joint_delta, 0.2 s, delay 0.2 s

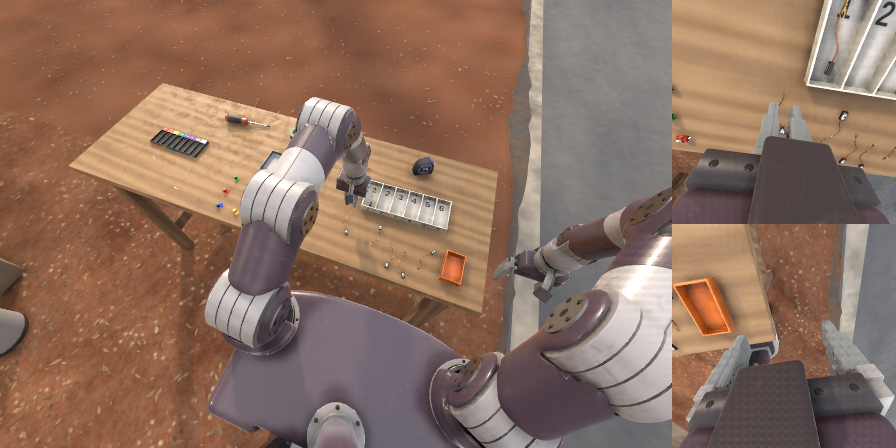R joints 24 29 36 92 0 24 -24, 405 -343 117, 0 0 -100, 0 -100 0, 94. L joints -3 54 19 76 0 32 3, 522 165 72, -1 0 -100, 0 -100 0, 15. Torso joints 776. Camera 6 23 836, 47 18 -86, 36 -93 0

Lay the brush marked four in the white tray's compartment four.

L500570506454498473479500
